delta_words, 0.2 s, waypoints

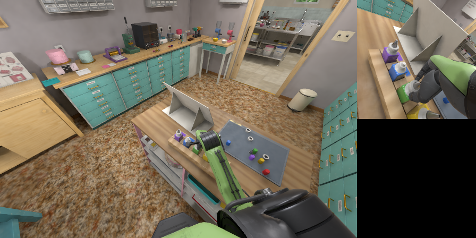R 112 591 371, 0 100 0, 6 0 100, 19, tips 15 23 125, 15 69 126, 7 45 69, -11 42 61. Base. Head -17 46. Camera 709, 0 72 70, 100 0 0

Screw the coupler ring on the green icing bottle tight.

R right 0 open 3t492499499i506501499m500500499r500500500 B500500500
